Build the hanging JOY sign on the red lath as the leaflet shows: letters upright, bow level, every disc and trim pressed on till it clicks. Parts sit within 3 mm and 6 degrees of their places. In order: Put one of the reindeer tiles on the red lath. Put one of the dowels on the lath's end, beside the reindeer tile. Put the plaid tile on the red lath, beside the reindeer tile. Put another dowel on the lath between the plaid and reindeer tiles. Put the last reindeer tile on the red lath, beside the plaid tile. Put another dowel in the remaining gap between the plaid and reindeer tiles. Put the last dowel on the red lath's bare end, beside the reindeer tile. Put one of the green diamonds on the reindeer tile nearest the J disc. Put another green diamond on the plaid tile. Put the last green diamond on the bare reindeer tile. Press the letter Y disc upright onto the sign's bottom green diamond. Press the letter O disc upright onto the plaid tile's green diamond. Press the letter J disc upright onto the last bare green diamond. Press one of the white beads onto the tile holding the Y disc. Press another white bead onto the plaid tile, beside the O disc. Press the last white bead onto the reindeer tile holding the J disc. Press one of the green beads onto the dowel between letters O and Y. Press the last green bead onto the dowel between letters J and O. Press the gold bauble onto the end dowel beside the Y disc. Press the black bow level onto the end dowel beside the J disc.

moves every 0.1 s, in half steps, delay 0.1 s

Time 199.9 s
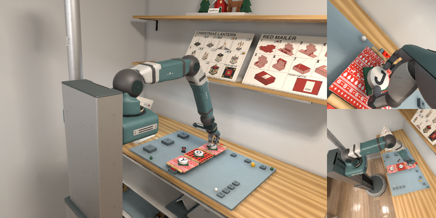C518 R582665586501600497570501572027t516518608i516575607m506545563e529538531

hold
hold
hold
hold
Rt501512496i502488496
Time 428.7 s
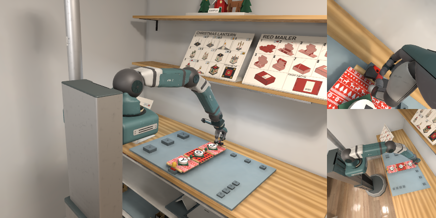C518 R594664598496600500575503566004t517533607i519558608m507545563e529552531

hold
Rm500500499
hold
hold
R498504499497494498500
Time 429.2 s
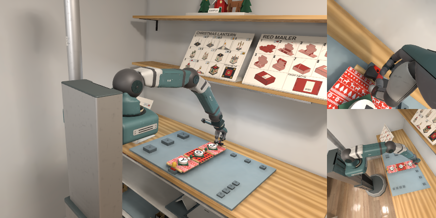C518 R594664599496600500575503566004t517533607i518558608m507545563e529552531

R498504499493486495500
R497504500491482491500
R499504502493484493500
R499504502496490495500
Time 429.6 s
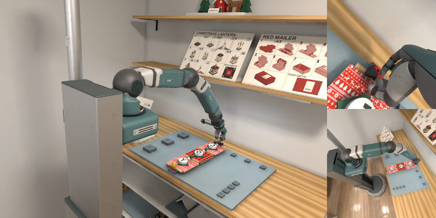C518 R594664598501600495568503573004t518533607i518558608m507545563e529553532

hold
hold
R498510499
R498516499
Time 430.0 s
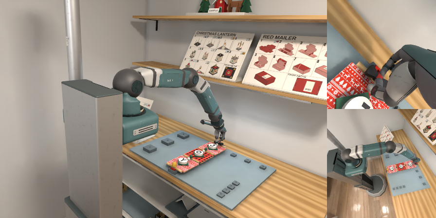C518 R594665599502600494566503575004t519533607i518558608m507545563e529553532

R498520499
R498526499
hold
hold
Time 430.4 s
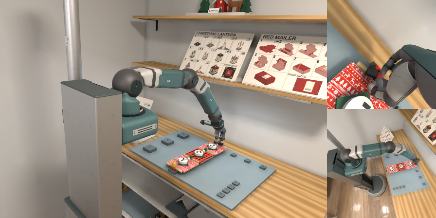C518 R594665598503600495566502575004t519533606i518558608m507545563e529554532

hold
R499514502
R499506502
R499498502
R498492499
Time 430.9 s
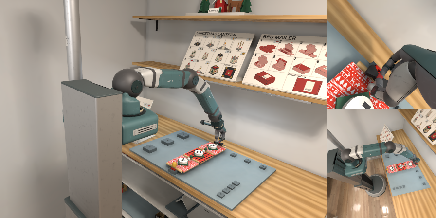C518 R594665598502600494566503575004t519533607i518558608m507545563e529553532

R498490499
hold
R500496500
hold
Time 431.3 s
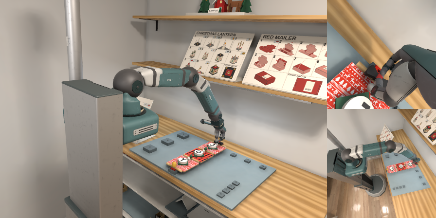C518 R594664599502600494566503575004t519533607i518558608m507545563e529551532

R500500500t500511494i502489494
R500502500t500504498i501496498
R500506500t500499500i500501500
Rt500496500i500503500
Rt500494500i499505500
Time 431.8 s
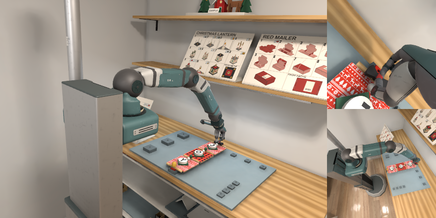C518 R594665599502600494566503575004t519532607i518558608m507545563e529552532

Rt500497500i499506500m500500501
Rm500499505
Rt499501500m500498507
Rm500499507
